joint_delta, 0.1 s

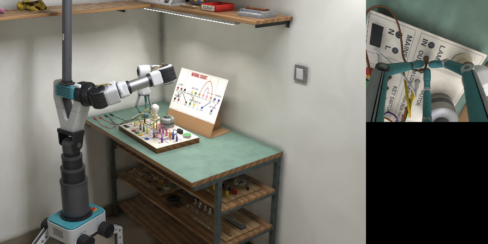R joints 117 42 -113 101 -76 79 -95, 519 -132 905, 0 0 -100, 86 -50 0, 9, tips 0 -13 199, 9 6 199, -8 5 199. Torso joints 274. Base. Camera -1764 -2046 1935, 77 54 -34, 58 -82 0

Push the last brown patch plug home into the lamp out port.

R526502518494524535493514t500496500i507503500m492504500 B500500500
